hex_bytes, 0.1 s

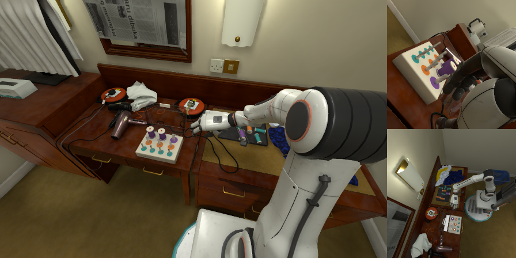R 43 615 516, -32 89 32, -94 -33 -1, 44, tips 21 34 177, 34 99 178, 9 99 178, -14 57 94, -31 55 84. Base. Head 13 48. Camera 747, 0 74 67, 100 0 0

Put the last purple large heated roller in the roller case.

7796AD7D68258B0849AE5800800800800800800800800800800800800800800800800800800800800
